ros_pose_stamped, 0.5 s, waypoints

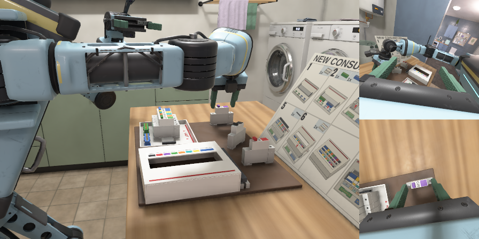R 643 20 87, 7 37 -93, 98 -19 0, 60. L 402 131 342, 25 -97 -7, -96 -25 7, 110. Base. Camera 182 -755 344, 34 88 -33, 93 -36 -1
right_pose: {position: {x: 0.6427, y: 0.0199, z: 0.0872}, orientation: {x: -0.758, y: -0.624, z: -0.148, w: 0.120}}
right_gripper: {position: 0.0602}
left_pose: {position: {x: 0.4018, y: 0.1311, z: 0.3421}, orientation: {x: 0.594, y: -0.427, z: 0.524, w: 0.436}}
left_gripper: {position: 0.1100}
base: {forward: 0.0000, left: 0.0000, turn_left: 0.000}

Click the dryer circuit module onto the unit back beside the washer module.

right_pose: {position: {x: 0.6426, y: 0.0197, z: 0.0703}, orientation: {x: -0.760, y: -0.621, z: -0.149, w: 0.119}}
left_pose: {position: {x: 0.4017, y: 0.1312, z: 0.3423}, orientation: {x: 0.594, y: -0.427, z: 0.524, w: 0.436}}
base: {forward: 0.0002, left: -0.0001, turn_left: 0.000}
